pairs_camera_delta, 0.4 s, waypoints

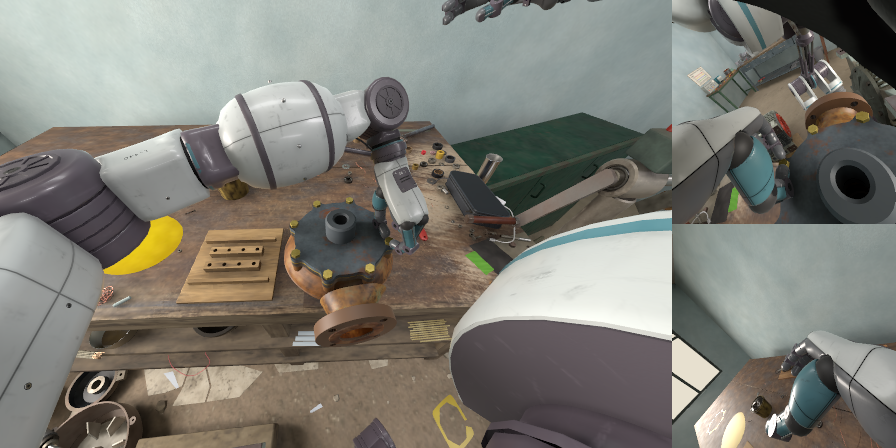R 280 -458 480, -88 48 8, -31 -69 65, 84, tips 21 6 153, 30 110 155, 6 110 155. L 116 37 473, 1 70 72, -52 -61 60, 3, tips 23 -41 133, 27 -72 136, 9 -56 80. Base. Head -38 48. Camera 557, 0 -67 -74

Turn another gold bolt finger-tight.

R: position x=+0 y=+0 z=+1 grip=-1 thumb thumb_x=+0 thumb_y=+0 thumb_z=+0 index index_x=+0 index_y=+0 index_z=+0 middle middle_x=+0 middle_y=+1 middle_z=+0 | L: position x=+0 y=+2 z=+2 rotation rx=-0.6 ry=+19.9 rz=+22.8 grip=-3 thumb thumb_x=+2 thumb_y=-19 thumb_z=-9 index index_x=+4 index_y=+19 index_z=-11 middle middle_x=+0 middle_y=+0 middle_z=+0 | base forward=+0 left=+0 turn_left=+0.0
